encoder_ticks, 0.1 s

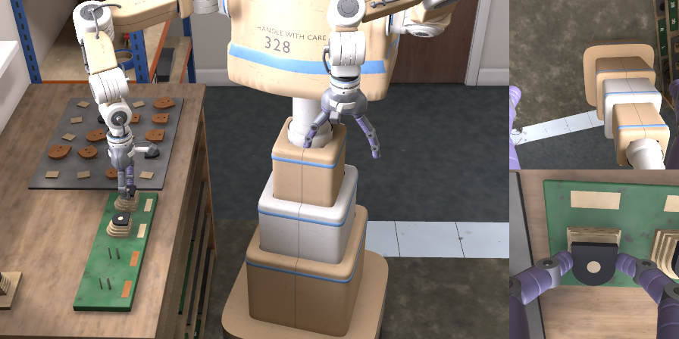R joints 87 52 -106 94 -71 -4 117, 384 -386 872, 1 0 -100, 97 25 1, 34, tips 0 -26 146, 0 25 147. L joints 131 11 -118 89 -72 40 -107, 412 162 1123, 0 0 -100, 0 -100 0, 126, tips 0 75 146, 0 -74 147. Torso joints 551. Base. Camera 1635 372 2022, -75 -25 -61, -29 96 -3
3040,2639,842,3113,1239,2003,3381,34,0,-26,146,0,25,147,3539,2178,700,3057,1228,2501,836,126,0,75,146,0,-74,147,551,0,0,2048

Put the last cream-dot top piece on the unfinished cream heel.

3031,2636,841,3107,1248,1999,3377,19,0,-20,144,0,16,144,3539,2178,700,3057,1228,2501,836,126,0,75,146,0,-74,147,551,0,0,2048
